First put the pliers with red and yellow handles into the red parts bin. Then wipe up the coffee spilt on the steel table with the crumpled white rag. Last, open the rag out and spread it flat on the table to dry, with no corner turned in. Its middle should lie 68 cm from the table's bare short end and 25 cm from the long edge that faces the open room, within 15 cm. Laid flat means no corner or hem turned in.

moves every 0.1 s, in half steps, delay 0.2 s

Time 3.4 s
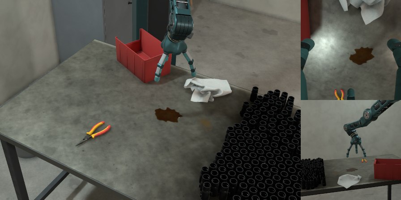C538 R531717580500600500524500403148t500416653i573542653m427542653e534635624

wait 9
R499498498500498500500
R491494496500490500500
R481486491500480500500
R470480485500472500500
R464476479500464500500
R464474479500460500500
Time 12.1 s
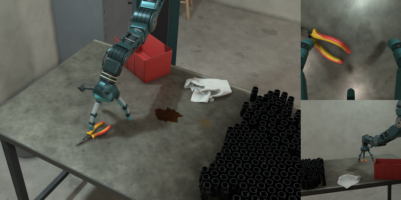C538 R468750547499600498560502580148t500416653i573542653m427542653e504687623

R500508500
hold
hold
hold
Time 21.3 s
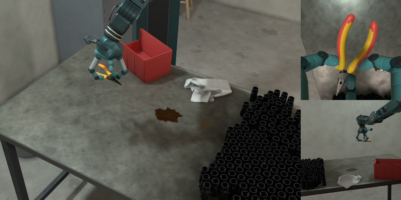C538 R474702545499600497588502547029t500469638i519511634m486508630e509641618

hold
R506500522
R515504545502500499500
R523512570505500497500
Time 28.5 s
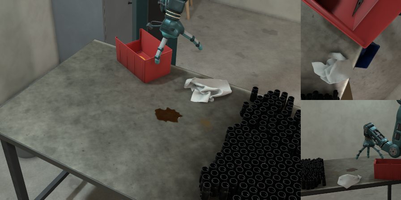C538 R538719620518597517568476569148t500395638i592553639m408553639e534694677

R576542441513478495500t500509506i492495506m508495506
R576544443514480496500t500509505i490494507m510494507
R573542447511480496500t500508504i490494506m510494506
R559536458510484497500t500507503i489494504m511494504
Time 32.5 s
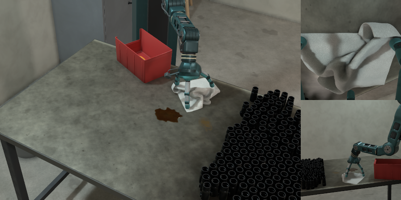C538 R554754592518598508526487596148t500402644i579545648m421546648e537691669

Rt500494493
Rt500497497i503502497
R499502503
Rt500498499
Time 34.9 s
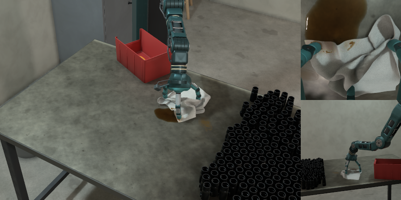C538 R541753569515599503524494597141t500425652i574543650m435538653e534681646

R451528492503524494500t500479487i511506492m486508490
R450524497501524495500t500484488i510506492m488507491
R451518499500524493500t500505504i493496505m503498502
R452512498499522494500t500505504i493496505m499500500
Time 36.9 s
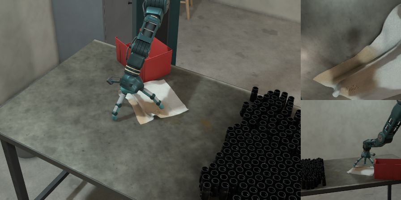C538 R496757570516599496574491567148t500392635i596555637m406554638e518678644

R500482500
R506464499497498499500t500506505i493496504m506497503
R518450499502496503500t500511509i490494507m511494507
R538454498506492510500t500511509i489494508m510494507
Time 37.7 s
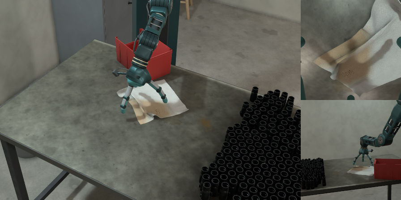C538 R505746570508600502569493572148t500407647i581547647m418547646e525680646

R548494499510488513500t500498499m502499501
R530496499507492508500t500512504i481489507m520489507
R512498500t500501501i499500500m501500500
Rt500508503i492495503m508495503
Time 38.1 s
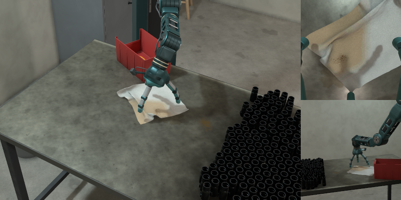C538 R517744570496599511563494578148t500408648i578545649m422545649e532678643

Rt500496498i509505496m491505496
R500500500m493504497
Rt500495498i507504497
Rt500498500
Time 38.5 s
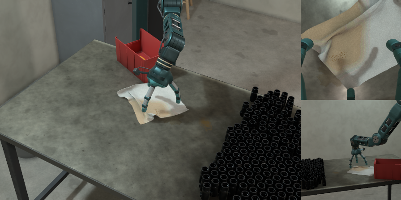C538 R518744570496599512562494578148t500413650i574543651m426543651e532678643

hold
hold
hold
hold
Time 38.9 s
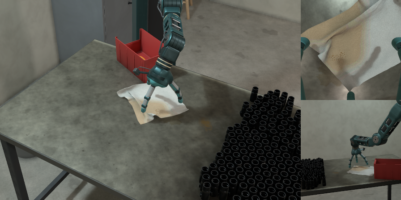C538 R518744570496599511562494578148t500409649i578545649m422545649e532678643

R500498500
Re501514502
Re501526502
Re501532502
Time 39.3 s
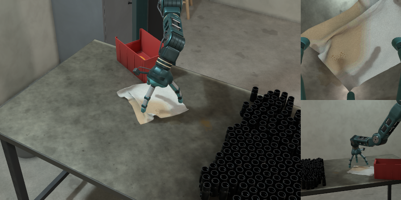C538 R518744570496599511562494578148t500409649i578545649m422545649e532679643

Re501532502
Re500534500
Re500538500
Re501540497
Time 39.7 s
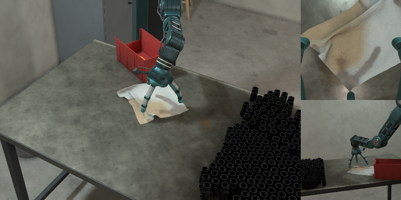C538 R518744570496599511562494578148t500409649i578545649m422545649e532686643

Re500540496
Re501538495
Re500536493
Re500536493
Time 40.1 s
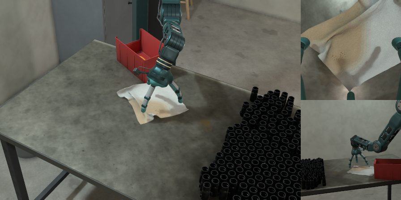C538 R518744570496599511562494578148t500409649i578545649m422545649e532695643

Re500534493
Re500530493
Re500524493
R500502500e501518495
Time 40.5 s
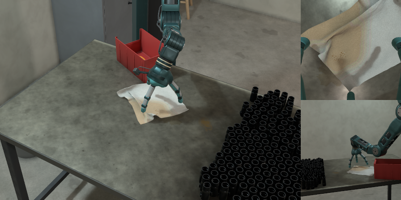C538 R518744570496599511562494578148t500409649i578545649m422545649e532702641

Re500514496
hold
hold
hold
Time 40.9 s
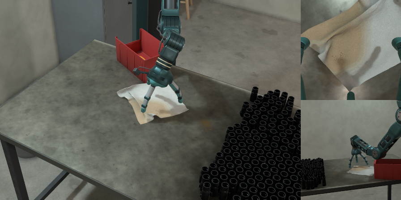C538 R518744570496599511562494578148t500409649i578545649m422545649e532705640

hold
R500514500t500499499i501501499m499501499
R500530500t500496498i503502498m497502498
R500544500i503502498
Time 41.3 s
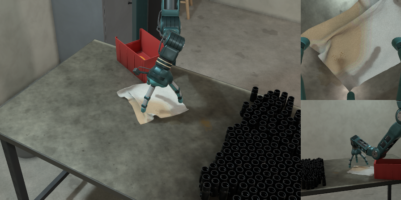C538 R518744570496599511562494578148t500409649i578545649m422545649e532705640

R500548500
R500542500
R500532500t500500499
R505520492t500497497i503502497m497502497
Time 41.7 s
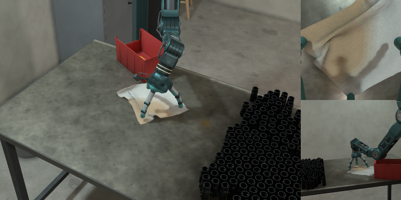C538 R518753570496599512562493578148t500406647i581547647m419547647e532706642

R512516486500502500500t500500499i501501499m500500499
R520518474500502500500t500495496i505503496m496502496
R526518469500502500500t500497498i503501498m498501498
R529518467502502499500t500492493i507504494m493504495
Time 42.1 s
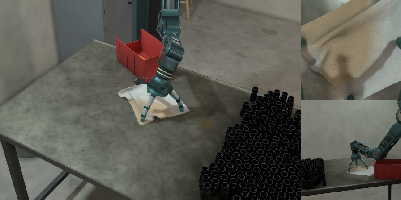C538 R519755568496599510563495577148t500403644i583548646m415549644e533705640

R532516467503502501500t500496497i503502497m498501498
R535516465503502501500t500493493i507504495m493504495
R539514463501502502500t500493493i506504496m492505494
R542514466m492505494
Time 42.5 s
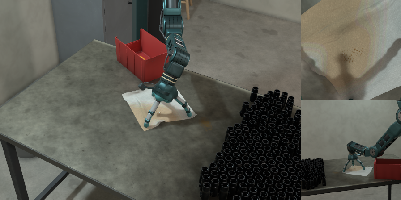C538 R525757560498600508564495576148t500394638i589551641m410552640e535699633

R549510469m494503495
R555508479500500504500
R559508490
R560508499502502503500t500498498
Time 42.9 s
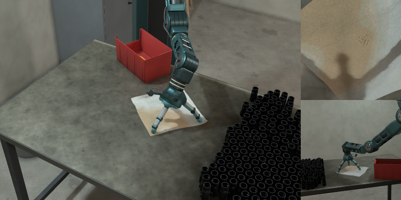C538 R534758553498600508565495576148t500391633i594554638m404556636e540690626

R557508506t500498499m498501498
R537508508
hold
Rt500500501m499501499
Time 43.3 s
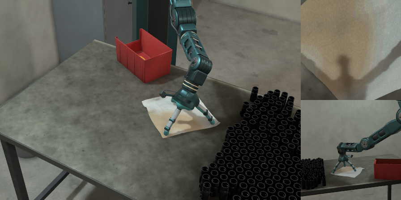C538 R545758552499600507566496575148t500390633i594554638m403556636e546686624

R500506504t500501501m500500499
R503506505
R511508507t500502502m500500499
R523508512m500500499
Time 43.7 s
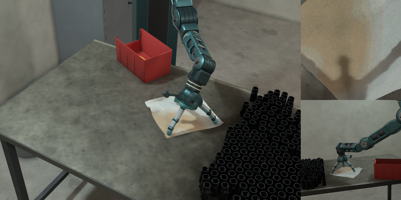C538 R546758552499600507566496575148t500389633i594554638m404555636e546686624

R535508516t500502502
R545510517t500503502
R549510520
R546510519t500503502m497502498
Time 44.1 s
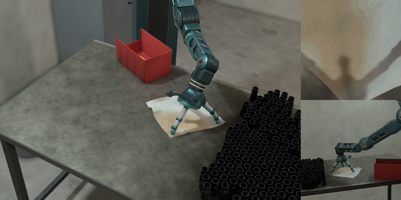C538 R552758553499600507566496575148t500390634i594554638m407554638e550686625

R530510515m497502497
Rt500503502
hold
Rt500503502
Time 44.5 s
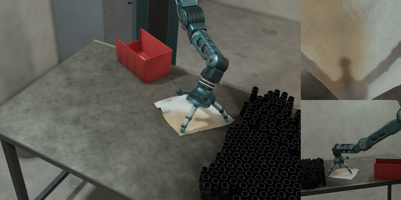C538 R559758555499600506566496575148t500391635i594554638m405555637e553686626

R500506507
R497490506t500503502
R491472505m498501498
R472458496498498501500
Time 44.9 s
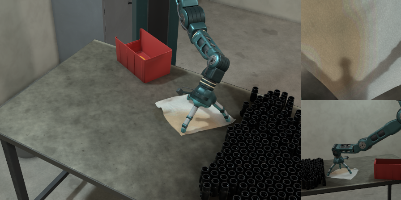C538 R559758555498600507566496575148t500392635i594554638m406555637e553687627

R450456490491500496500t500499499m499501499
R429468486485500495500t500498499
R415482483483500494500t500498499
R412492480483500494500
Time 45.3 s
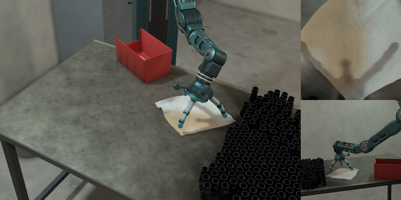C538 R552750554499600503566498575148t500393636i594554638m406554638e547694631

R416496480481500495500
R436510487485500495500
R461528493491500496500
R482540497
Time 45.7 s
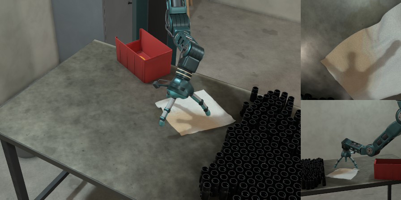C538 R534748550503599490566506575148t500392635i594554638m406554638e537700635

R494542501
R495526512
R490510522
R485510530
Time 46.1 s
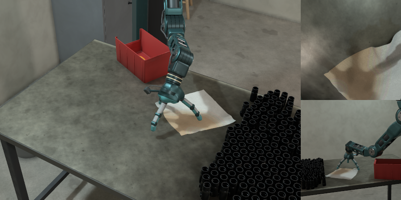C538 R530755549505599487566507575148t500392635i595555637m406554638e536701636

R485504530
R492480521
R496450509
R489428504496502500500
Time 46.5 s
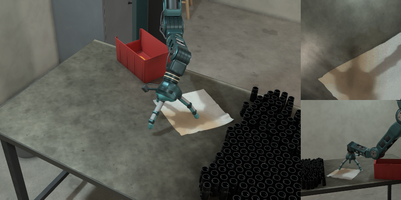C538 R528755555504599488566506575148t500392635i594554637m406554638e534705641

R482428508498502501500
R486454508
hold
hold
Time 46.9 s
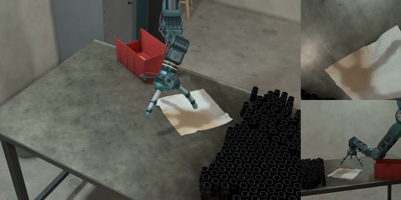C538 R525741557504599486566508574148t500392635i594554637m406554638e533705640

R501500497
R497496499
R487478505499502503500
R472456512500504504500
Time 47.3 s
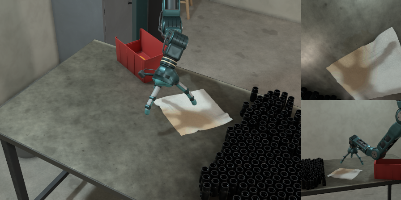C538 R525740556504599487566507575148t500392635i594554637m406554638e533705640

R457434518500506504500
R450422522499506505500
R457432521499504505500
R467450515
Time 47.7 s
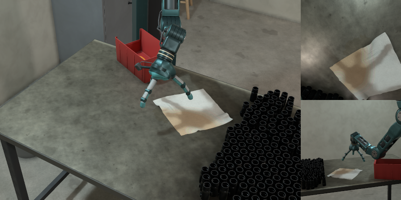C538 R518730559500599486568510572148t500392635i594554637m406554638e531704639

R483474507501502502500
hold
R502500499
hold
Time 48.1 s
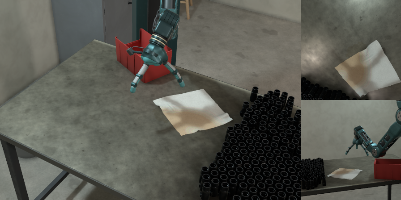C538 R512721562498599486570512571148t500392635i594554637m406554638e529703638

hold
hold
hold
hold
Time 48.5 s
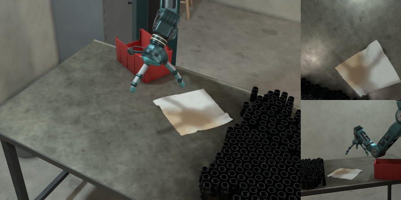C538 R512721562498599486570512571148t500392635i594554637m406554638e529702637

hold
hold
hold
hold
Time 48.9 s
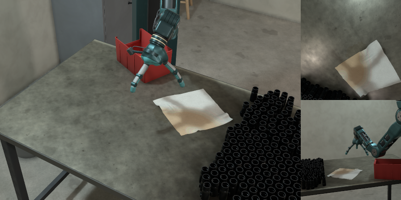C538 R512721562498599486570512571148t500392635i594554637m406554638e529702637

hold
hold
hold
hold
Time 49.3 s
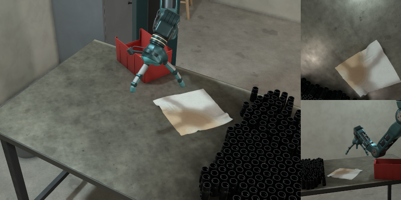C538 R512721562498599486570512571148t500392635i594554637m406554638e529702638

hold
hold
hold
hold
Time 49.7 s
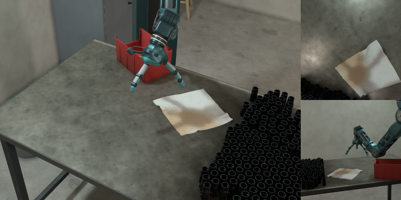C538 R512721562498599486570512571148t500392635i594554637m406554638e529702638

done
